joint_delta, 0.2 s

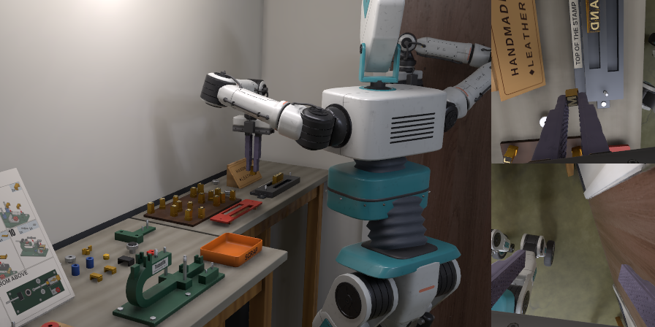R joints 10 115 20 125 -52 98 -139, 281 -340 241, 0 0 -100, 0 -100 0, 128. L joints 105 25 -104 87 -76 83 1, 497 109 87, -1 0 -100, -85 -52 0, 14. Torso joints 332. Base. Camera -1238 1365 632, 79 -56 -24, -57 -82 2

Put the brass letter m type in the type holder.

R500499500500500500500500 L492423510457505495510486 B500500500
